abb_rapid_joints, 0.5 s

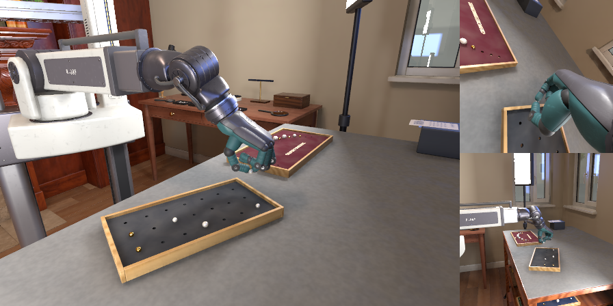R joints -20 91 54 19 -63 -35, 601 274 47, -4 -4 -100, 62 78 -5, 0, tips 18 37 104, 19 55 103, 6 34 79, -9 30 72, -17 31 63. Torso joints 601. Camera 998 -50 282, -77 53 -34, 57 82 -2
MoveAbsJ [-20.2,91.3,53.9,19.1,-62.8,-35.4], vmax, fine, tool0;
g_MoveTo 0.0;
Set_thumb [17.7,37.4,104.1];
Set_index [19.3,55.4,103.4];
Set_middle [6.4,33.7,79.1];
Set_ring [-8.6,29.5,71.5];
Set_little [-17.3,30.8,63.3];
Set_torso [601.2];

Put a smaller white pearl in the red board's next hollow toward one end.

MoveAbsJ [-30.7,91.6,45.3,17.2,-62.1,-31.3], vmax, fine, tool0;
g_MoveTo 0.6;
Set_thumb [17.4,38.3,102.4];
Set_index [19.4,52.4,101.5];
Set_middle [6.3,33.7,79.3];
Set_ring [-8.8,29.6,70.7];
Set_little [-16.6,31.2,64.2];
